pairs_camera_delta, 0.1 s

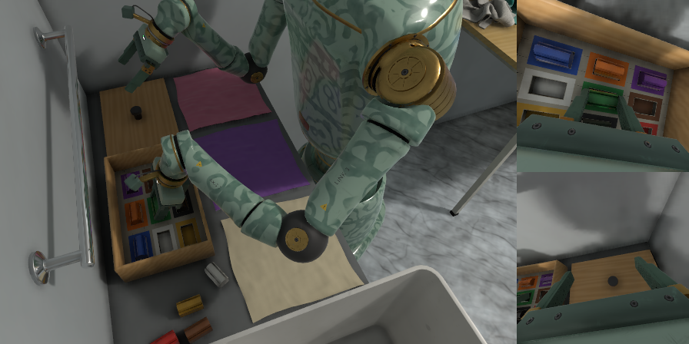R -340 -257 940, -71 60 37, -35 -76 55, 110. L -242 79 871, -42 57 71, -31 -82 47, 50. Base. Camera 782, -1 -59 -81

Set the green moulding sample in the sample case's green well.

R: position x=+0 y=+0 z=+0 | L: position x=+0 y=+0 z=+0 rotation rx=-0.1 ry=+0.0 rz=-0.1 grip=+10 | base forward=+0 left=+0 turn_left=+0.0
